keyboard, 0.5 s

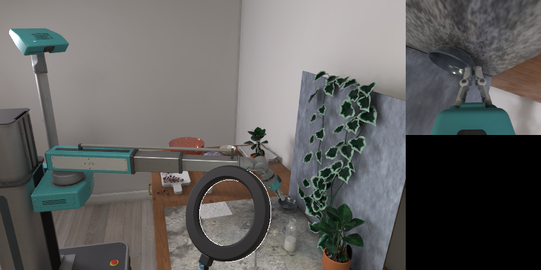R 370 762 1248, 54 84 -4, -42 31 86, 3. Camera 794, 0 34 94, 100 0 0

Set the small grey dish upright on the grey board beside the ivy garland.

> d7 f1 w1 x3
